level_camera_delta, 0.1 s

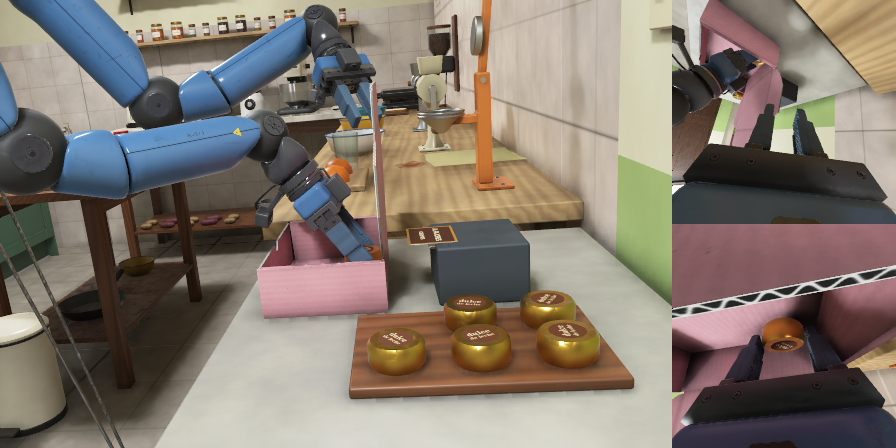R 14 266 875, 57 82 -5, 8 0 100, 61. L 41 80 1023, 30 71 -64, 90 0 43, 29. Base. Camera 293, -2 25 97, 100 9 0

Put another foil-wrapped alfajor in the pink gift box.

R495472499500500500500 L500500500 B500500500
